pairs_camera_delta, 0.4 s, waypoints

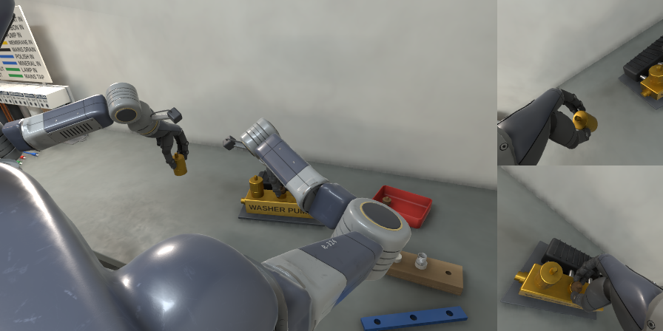R 88 61 872, 11 85 51, 47 -50 73, 18, tips 15 29 125, 24 61 125, 7 62 126, -10 40 66, -22 39 60. L -196 -16 883, 11 85 51, -30 52 -80, 31, tips 16 -24 124, 24 -70 125, 6 -70 125, -11 -43 56, -22 -42 51. Base. Camera 594, -11 -85 -51

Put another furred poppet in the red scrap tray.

R: position x=+1 y=+1 z=-1 grip=-17 thumb thumb_x=+1 thumb_y=+8 thumb_z=-2 index index_x=-1 index_y=-4 index_z=-1 middle middle_x=-1 middle_y=-5 middle_z=-2 ring ring_x=+0 ring_y=+0 ring_z=-5 little little_x=+1 little_y=+1 little_z=-3 | L: position x=+0 y=-1 z=+0 grip=-15 thumb thumb_x=+1 thumb_y=-12 thumb_z=-3 index index_x=-1 index_y=+6 index_z=-2 middle middle_x=+0 middle_y=+6 middle_z=-2 ring ring_x=+0 ring_y=+0 ring_z=+0 little little_x=+1 little_y=+1 little_z=+1 | base forward=+0 left=+0 turn_left=+0.0
